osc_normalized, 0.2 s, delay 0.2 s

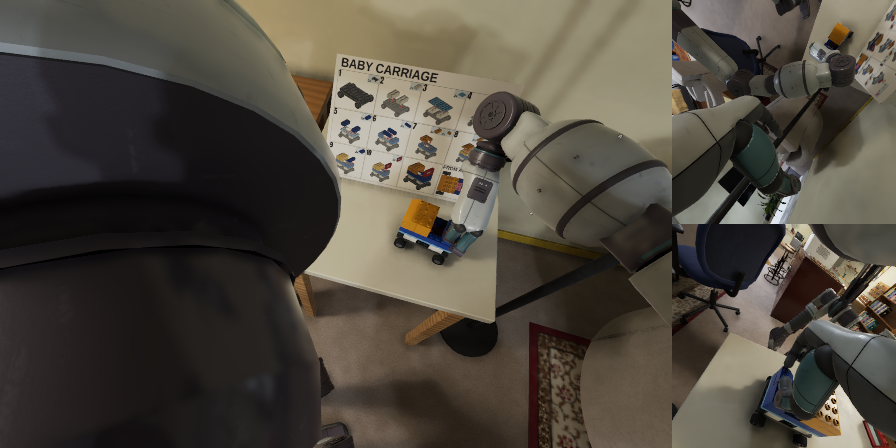R 482 227 848, -5 -4 -100, -75 -66 6, 8, tips 24 39 132, 26 80 136, 9 55 79. L 613 270 1408, 90 -3 -44, 36 63 69, 53, tips 22 -8 153, 21 -108 154, 9 -54 93. Base. Head 67 62. Camera 130 60 1444, 18 44 -88, 92 -38 0

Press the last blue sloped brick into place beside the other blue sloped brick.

[0.003, -0.003, 0.045, 0.000, 0.000, 0.000, 0.78, 0.000, 0.000, 0.000, 0.000, 0.000, 0.000, 0.000, 0.000, 0.000, 0.000, 0.000, 0.000, 0.000, 0.000, 0.000, 0.10, 0.000, 0.000, 0.000, 0.000, 0.000, 0.000, 0.000, 0.000, 0.000, 0.000, 0.000, 0.000, 0.000, 0.000]
